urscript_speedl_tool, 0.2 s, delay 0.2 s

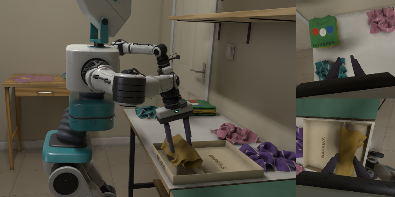R 145 438 1069, 24 97 5, -94 24 -22, 58. L 156 363 1658, 33 94 7, 22 0 -98, 40. Base. Camera 513, 1 23 97, 100 -5 0

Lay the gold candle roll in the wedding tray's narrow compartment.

speedl(in_tool([0.000, 0.013, 0.038, 0.09, 0.01, -0.01]), a=5) # right
rq_move(158) # right
speedl(in_tool([0.000, 0.000, 0.000, 0.00, 0.00, 0.00]), a=5) # left
rq_move(175) # left
set_base([0.000, 0.000, 0.00])
